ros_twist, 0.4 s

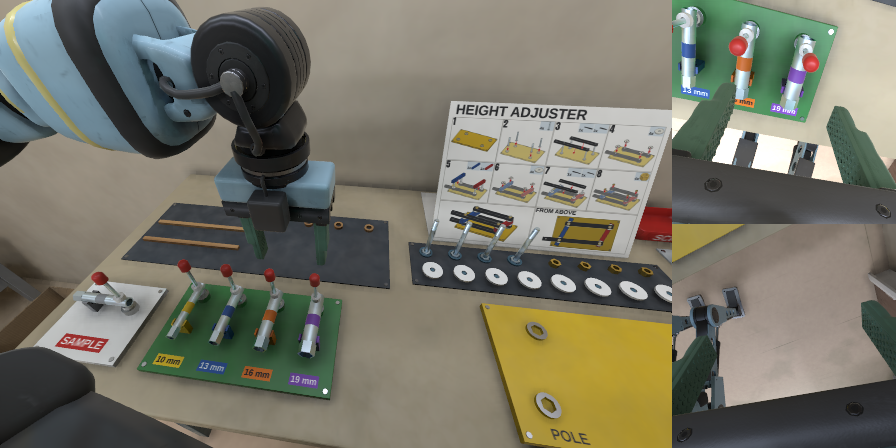R 322 -500 1098, 0 0 -100, 0 -100 0, 110. L 411 152 989, 0 0 -100, 19 -98 0, 70. Base. Head 18 43. Camera 215 26 1244, 70 23 -68, 31 -95 0

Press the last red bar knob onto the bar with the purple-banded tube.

right_twist: {linear: {x: 0.000, y: 0.000, z: 0.000}, angular: {x: 0.00, y: 0.00, z: 0.00}}
right_gripper: {position: 0.110}
left_twist: {linear: {x: -0.038, y: 0.037, z: 0.068}, angular: {x: 0.00, y: 0.00, z: 0.00}}
left_gripper: {position: 0.070}
cmd_vel: {linear: {x: 0.000, y: 0.000}, angular: {z: 0.000}}
head: {pan: 0.00, tilt: 0.00}
